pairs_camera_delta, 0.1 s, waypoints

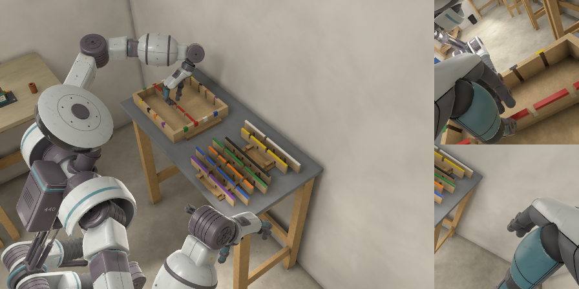R 72 288 1209, 2 70 72, 81 -43 40, 119, tips 21 -14 152, 30 130 154, 6 130 155. L -205 -217 2009, -3 72 70, 77 -43 47, 17, tips 21 -39 153, 34 -76 155, 9 -76 154. Base. Camera 1366, -2 -70 -72

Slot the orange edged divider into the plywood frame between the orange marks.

R: position x=+0 y=+0 z=+0 thumb thumb_x=+0 thumb_y=+0 thumb_z=+0 index index_x=+0 index_y=+0 index_z=+0 | L: position x=+59 y=+43 z=-85 rotation rx=+0.1 ry=-26.8 rz=-28.2 grip=-1 thumb thumb_x=+0 thumb_y=-1 thumb_z=+0 index index_x=+0 index_y=-1 index_z=+1 middle middle_x=+0 middle_y=+0 middle_z=+1 | base forward=+0 left=+0 turn_left=+0.0
